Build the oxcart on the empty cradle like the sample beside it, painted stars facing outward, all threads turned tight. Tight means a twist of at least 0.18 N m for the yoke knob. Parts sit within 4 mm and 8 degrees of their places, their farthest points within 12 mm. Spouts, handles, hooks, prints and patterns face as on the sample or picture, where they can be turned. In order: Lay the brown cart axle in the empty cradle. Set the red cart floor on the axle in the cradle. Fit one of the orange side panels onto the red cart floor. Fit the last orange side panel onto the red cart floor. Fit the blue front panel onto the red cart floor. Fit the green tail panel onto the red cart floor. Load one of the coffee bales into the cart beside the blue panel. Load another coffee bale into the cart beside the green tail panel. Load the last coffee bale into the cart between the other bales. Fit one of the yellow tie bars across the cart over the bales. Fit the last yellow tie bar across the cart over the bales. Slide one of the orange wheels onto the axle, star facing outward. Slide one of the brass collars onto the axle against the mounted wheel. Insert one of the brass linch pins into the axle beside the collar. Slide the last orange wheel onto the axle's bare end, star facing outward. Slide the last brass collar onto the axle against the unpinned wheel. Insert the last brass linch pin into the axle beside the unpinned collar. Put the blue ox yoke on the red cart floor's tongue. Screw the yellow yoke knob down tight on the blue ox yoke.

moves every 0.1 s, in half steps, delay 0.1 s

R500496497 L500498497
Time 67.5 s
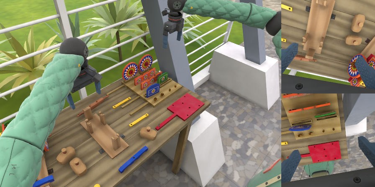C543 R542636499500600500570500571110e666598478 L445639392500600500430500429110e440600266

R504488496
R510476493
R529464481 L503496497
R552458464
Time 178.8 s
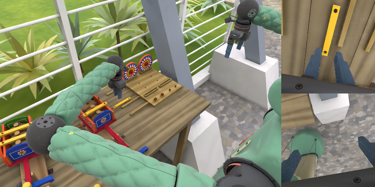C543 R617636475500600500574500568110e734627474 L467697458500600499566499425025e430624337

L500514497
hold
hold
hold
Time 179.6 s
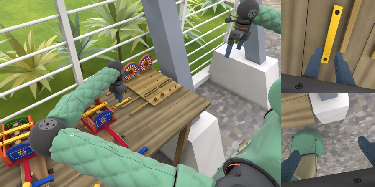C543 R618636475500600500574500568110e734627474 L467704458500600500566500425025e430628339

L500538497
L498524499
L500512497
hold
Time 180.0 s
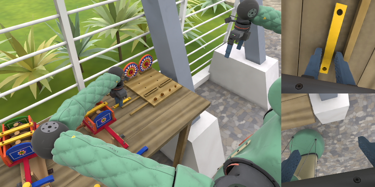C543 R617636475500600500574500568110e734627474 L467713458500600499566499425025e430633339

hold
L500498497502500501475
hold
hold
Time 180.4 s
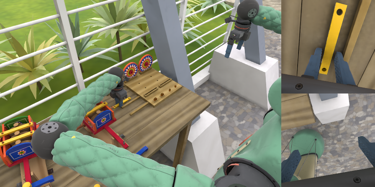C543 R618636475500600500574500568110e734627474 L467713458500600500566500425019e430633339

hold
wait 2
L500472497
L500446497e503476505
L498420496e503464503
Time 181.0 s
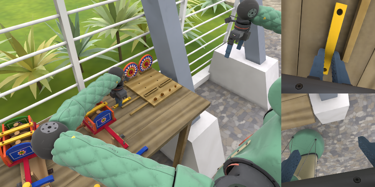C543 R617636475500600500574500568110e734627474 L467711458500600500566500425014e430632339

L498406493e503462500
L490394487e501456490
L484400476e499460483
L474402465e495464469
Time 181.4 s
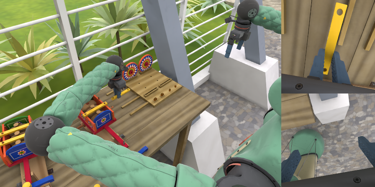C543 R618636475500600500574500568110e734627474 L466692456499600500566501425014e429622336

L465410455e492466459
L457420445e490472450
L449430436498498499500e488480443
L443444428e487486434
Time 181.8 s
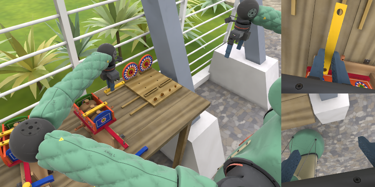C543 R617636475500600500574500568110e734627474 L459673448499600500566501425014e427613325

L440456423500498500500
L438470422
L436480420500498500500
L440492423
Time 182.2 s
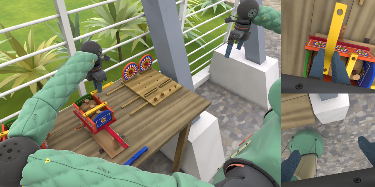C543 R618636475500600500574500568110e734627474 L446663432500600500567500426014e424611306

L446502431499498502500e495508441
L463512451
L478514471
L490510487
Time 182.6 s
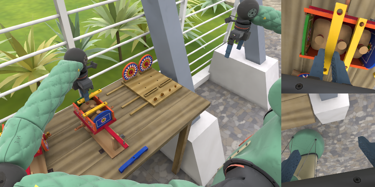C543 R618636475500600500574500568110e735627473 L434663417500600500568500427014e423613291

hold
hold
hold
L500510497
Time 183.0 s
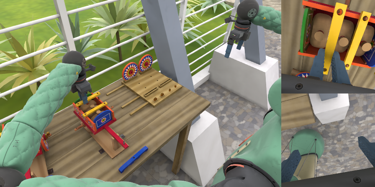C543 R618636475500600500574500568110e734627473 L433665416499600500568500427014e423614290

L501522498
L501522498
L500516497
L500512497
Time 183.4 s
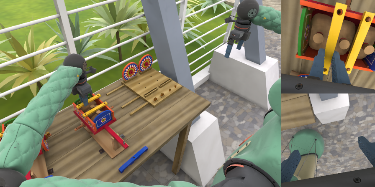C543 R617636475500600500574500568110e734627474 L433669416499600500568500427014e422616290

L500510497
hold
hold
L500506497
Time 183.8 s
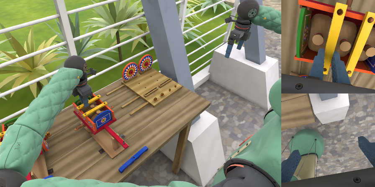C543 R618636475500600500574500568110e734627473 L433670416499600500568501427014e422616290

hold
L500508497
L500516497
L500528497
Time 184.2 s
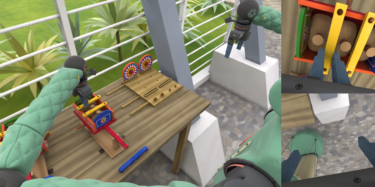C543 R618636475500600500574500568110e734627474 L433671416499600500568501427014e422616290

L500534497
L498536496
L500534497
L498534496
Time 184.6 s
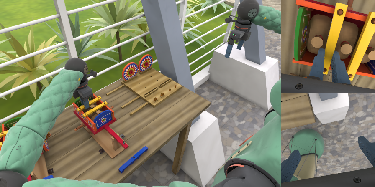C543 R618636475500600500574500568110e734627474 L433673416499600500568501427015e422618290

hold
hold
L498526496
L498516496e499504507
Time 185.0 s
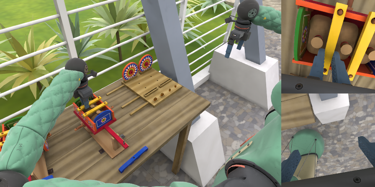C543 R618636475500600500574500568110e734627474 L433673416499600500568501427014e422618290

L498508496e500496506
L498502496
L500500497
L500498497500500500510
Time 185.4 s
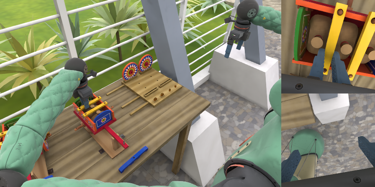C543 R617636475500600500574500568110e734627474 L433673416500600500568500427014e422617290

L500498497500500500508
hold
hold
hold
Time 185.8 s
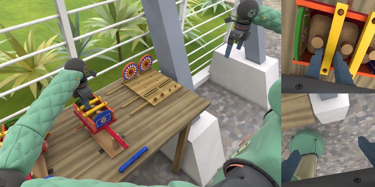C543 R617636475500600500574500568110e734627474 L433673416500600500568500427022e422617290

hold
hold
L500480497
L501464498
L514462509
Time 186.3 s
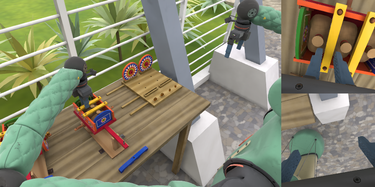C543 R617636475500600500574500568110e734627473 L433670416500600500568500427022e422616290

L526470522
L532490527
L526510522501500498478
L515520510
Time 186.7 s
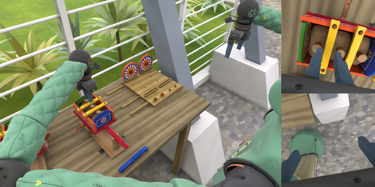C543 R618636475500600500574500568110e735627473 L439666421500600500568500427022e423614295

L504522501
L501522496
L501522496
L500522497e500506513
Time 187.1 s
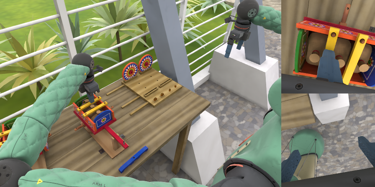C543 R617636475500600500574500568110e734627474 L440671422500600500568500426000e422616297

L500528497
L500530497
hold
hold
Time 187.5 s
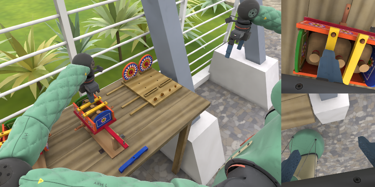C543 R618636475500600500574500568110e734627474 L440671422499600501568501426000e422615297

hold
L500524497
L500514497
L500496497
L500478494
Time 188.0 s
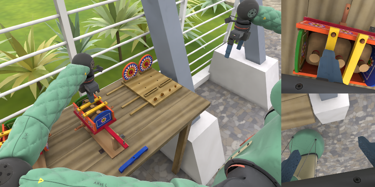C543 R617636475500600500574500568110e734627474 L440671422500600500568500426000e422616297

L503466481
L511466462
L514478446
L515492439
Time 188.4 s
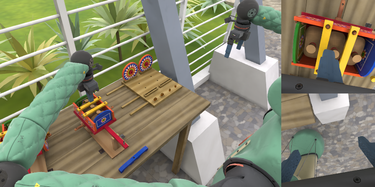C543 R618636475500600500574500568110e734627473 L441665417500600500568500426000e423614293

L510506448
L507514464e500506479
L504520480
L502522491
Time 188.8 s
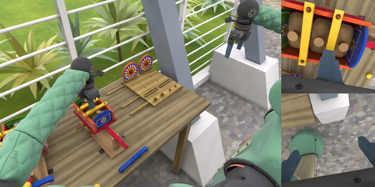C543 R617636475500600500574500568110e735627473 L443667408500600500568500426000e422615284

L500524497
L500524497
L500526497
L500532497
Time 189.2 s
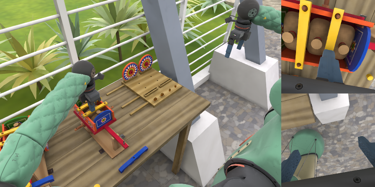C543 R618636475500600500574500568110e735627473 L443671408500600500568501427000e422616283

L498530499
hold
hold
L500524497
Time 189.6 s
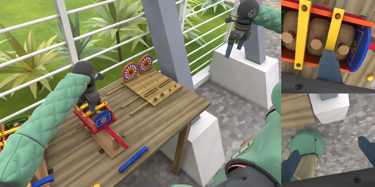C543 R618636475500600500574500568110e734627474 L443671408500600500568500427000e422617283

L500514497
L500494497
L502472501
L509450521e504470532
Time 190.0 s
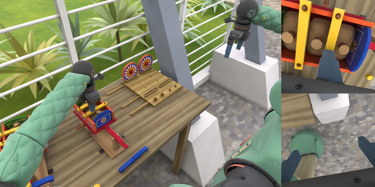C543 R617636475500600500574500568110e734627474 L443670408500600500568500427000e422617283

L522440545e505464559
L532450571
L535466589500500500534
L535482595
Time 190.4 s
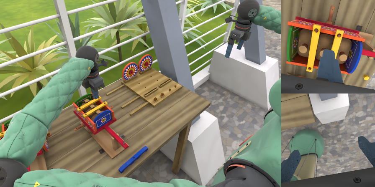C543 R618636475500600500574500567110e735627473 L448659420500600500568500426000e423611294

L535488595e516486611
L536490593e522484610
L538490595
L538494595
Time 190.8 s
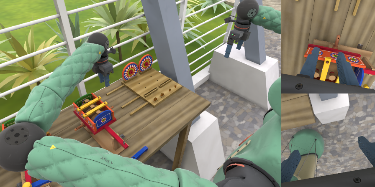C543 R617636475500600500574500568110e734627474 L456657442500600500568499426034e427607316

L538498595
L538500598
L537502596
L536504593
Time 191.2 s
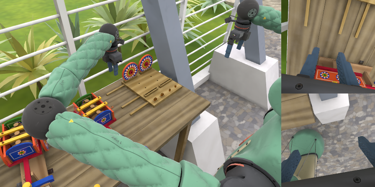C543 R618636475500600500574500568110e734627474 L464657464500600500568499426034e433606339

L538506595e553506605
L537508596
L537508596
L536512593
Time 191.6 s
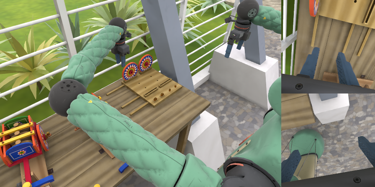C543 R618636475500600500574500568110e734627474 L472659487501600499568499427034e444607360

L535516592
L534522587
L529524577
L519522552
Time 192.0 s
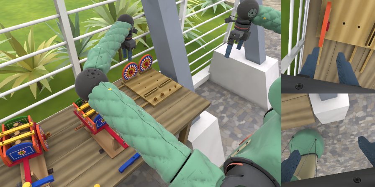C543 R618636475500600500574500568110e734627474 L480664507501600499568499426034e458610379

L509520526
L502510507
hold
L498496496
